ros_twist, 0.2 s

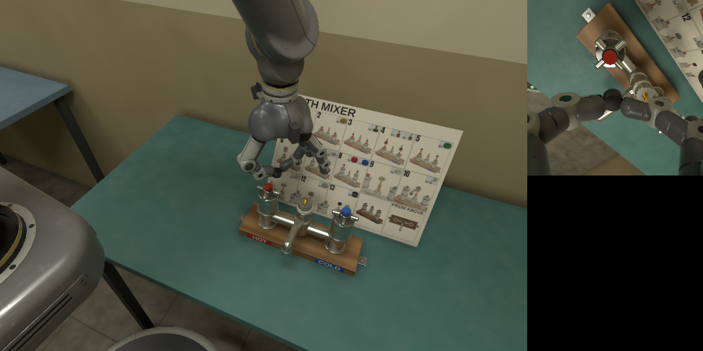R 482 -174 232, 3 -2 -100, 80 -60 3, 14, tips 0 -22 158, 30 95 176, 0 15 160, -30 95 176. Camera 72 -367 661, 62 34 -70, 49 -87 1

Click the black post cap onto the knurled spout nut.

twist: {linear: {x: 0.063, y: -0.197, z: -0.019}, angular: {x: -0.03, y: 0.02, z: 0.67}}
gripper: {position: 0.000}
thumb: {thumb_x: 0.000, thumb_y: 0.000, thumb_z: 0.000}
index: {index_x: 0.000, index_y: 0.000, index_z: 0.000}
middle: {middle_x: 0.000, middle_y: 0.000, middle_z: 0.000}
ring: {ring_x: 0.000, ring_y: 0.000, ring_z: 0.000}
